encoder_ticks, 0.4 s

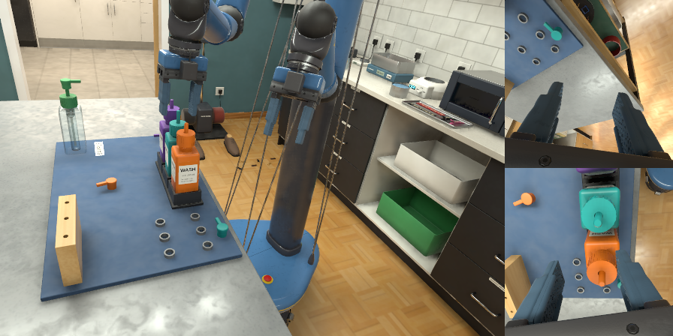R joints -44 41 69 -4 -105 -41, 515 190 237, 10 1 -99, -99 10 -10, 58. L joints 33 -4 136 0 -107 0, 390 414 254, 35 23 -91, -54 84 0, 56. Torso joints 832. Base. Camera 830 881 532, -54 -68 -50, -82 57 12
1544,2513,2835,2006,850,1579,58,2420,2005,3593,2049,828,2046,56,832,0,0,2048

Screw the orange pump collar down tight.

1540,2544,2759,2046,897,978,58,2420,2005,3593,2049,828,2046,56,832,0,0,2048
